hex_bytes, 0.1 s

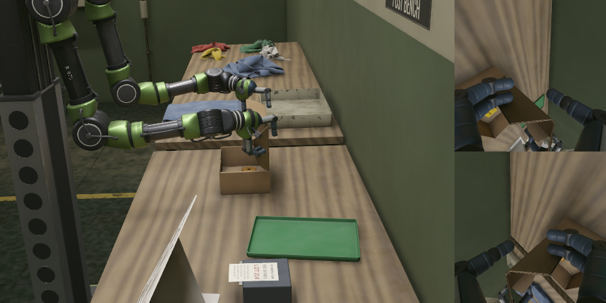R 106 627 1739, 59 70 39, -67 70 -24, 46, tips 0 -32 129, 12 31 131, -12 32 130. L 109 628 2068, 59 70 -40, 67 -70 -25, 47, tips 0 32 129, 12 -31 130, -12 -32 130. Base. Camera 819, -2 35 94, 100 5 0

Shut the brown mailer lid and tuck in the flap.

7917E38377E477277AA2E800800800800800800800800800786820836812784870A21800800800800800800800800800800800800
